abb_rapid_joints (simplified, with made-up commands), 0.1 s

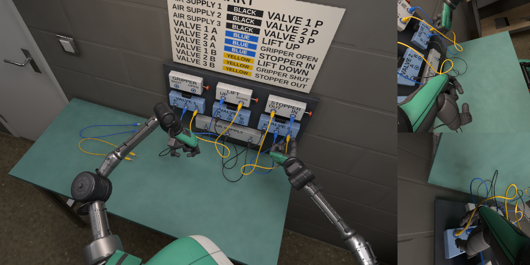R joints 113 48 -96 97 63 -39 -96, 716 -144 230, 100 0 -1, -1 59 -81, 28, tips 15 25 125, 24 68 125, 6 69 125, -10 40 66, -21 39 59. L joints 104 48 -66 84 102 -99 -18, 530 212 220, -23 21 -95, -46 84 30, 13, tips 17 -27 107, 17 -66 108, 6 -44 74, -10 -40 66, -22 -39 60. Torso joints 181. Base. Camera 42 -32 1104, 56 20 -80, 34 -94 -1
T_ROB_R: MoveAbsJ [113.3,47.9,-96.1,96.5,62.9,-39.0,-96.3], v10, fine, tool0;
T_ROB_R: g_MoveTo 28.3;
T_ROB_R: Set_thumb [15.2,25.4,124.8];
T_ROB_R: Set_index [24.0,68.4,125.3];
T_ROB_R: Set_middle [6.2,69.0,124.9];
T_ROB_R: Set_ring [-9.7,40.3,66.4];
T_ROB_R: Set_little [-21.3,39.1,59.3];
T_ROB_L: MoveAbsJ [104.2,47.6,-66.1,84.0,101.6,-99.2,-18.0], v10, fine, tool0;
T_ROB_L: g_MoveTo 12.8;
T_ROB_L: Set_thumb [17.1,-27.3,106.8];
T_ROB_L: Set_index [17.4,-66.4,107.6];
T_ROB_L: Set_middle [6.4,-43.8,73.7];
T_ROB_L: Set_ring [-10.0,-40.5,66.1];
T_ROB_L: Set_little [-21.6,-39.2,59.8];
Set_torso [181.0];
Set_base [0.0,0.0,0.0];

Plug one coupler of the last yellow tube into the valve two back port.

T_ROB_R: MoveAbsJ [113.3,48.0,-96.1,96.7,62.9,-39.0,-96.2], v10, fine, tool0;
T_ROB_R: g_MoveTo 28.8;
T_ROB_R: Set_thumb [15.3,25.3,124.8];
T_ROB_R: Set_index [24.5,68.5,125.3];
T_ROB_R: Set_middle [6.3,69.7,124.8];
T_ROB_R: Set_ring [-9.7,40.6,66.3];
T_ROB_R: Set_little [-20.8,39.3,59.1];
T_ROB_L: g_MoveTo 13.5;
T_ROB_L: Set_thumb [17.1,-27.2,106.8];
T_ROB_L: Set_index [17.4,-65.8,107.5];
T_ROB_L: Set_middle [6.4,-43.8,73.9];
T_ROB_L: Set_ring [-10.0,-40.5,66.0];
T_ROB_L: Set_little [-20.6,-39.2,59.6];
